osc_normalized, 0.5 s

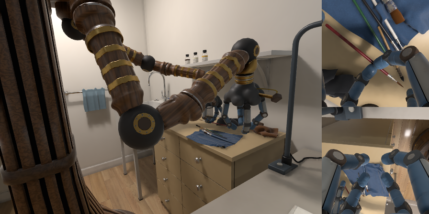R 575 -404 284, 21 14 -97, -69 72 -5, 40, tips 0 -30 179, 30 0 179, 0 30 178, -30 0 179. L 738 -84 195, 0 1 -100, -99 -13 0, 0, tips 0 9 163, 121 0 174, 0 -10 163, -126 0 173. Base. Camera 0 -781 494, 48 86 -18, 86 -50 -7

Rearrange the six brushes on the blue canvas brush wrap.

[0.000, 0.000, 0.000, 0.000, 0.000, 0.000, 0.59, 0.000, 0.000, 0.000, 0.000, 0.000, 0.000, 0.000, 0.000, 0.000, 0.000, 0.000, 0.000, -0.246, -0.286, 0.011, -0.008, -0.003, -0.239, 1.00, 0.000, 0.000, 0.000, 0.000, 0.000, 0.000, 0.000, 0.000, 0.000, 0.000, 0.000, 0.000, 0.000, 0.000, 0.000]
